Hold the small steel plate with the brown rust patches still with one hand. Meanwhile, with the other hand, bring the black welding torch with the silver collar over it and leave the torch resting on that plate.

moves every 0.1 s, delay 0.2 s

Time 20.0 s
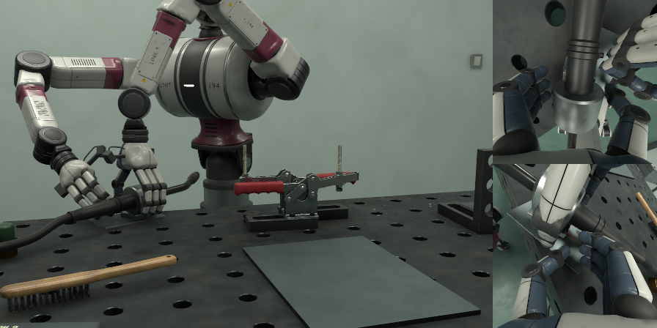C510 R419584565567556451480449416013t500484644i523514647m500515647r477515647e350508654 L437583565500599488419507558089t500558644i523448645m500452646r477452646e475458589

L500498499500499502500i500503501
R498502502 L501493499
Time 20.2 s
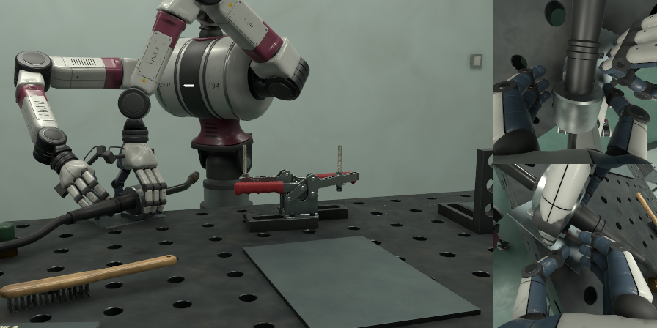C510 R419584565567556451480449416013t500484644i523514647m500515647r477515647e350508654 L437583565500599488419507558085t500553644i523449646m500451646r477451646e475458589

R495498504 L501486500500499501500t500499501
R489491509 L500480501
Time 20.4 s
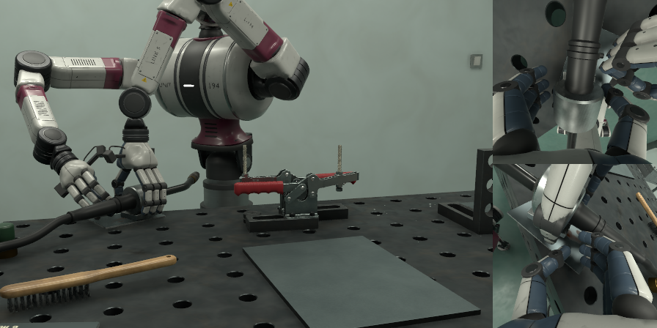C510 R418584565567556451480449416013t500484645i523514647m500515647r477515647e350508654 L437583565498599488418506558083t500552644i523450646m500451646r477451646e475457589

R483483513 L500474502
R478475516t500501500 L501468502t500499500
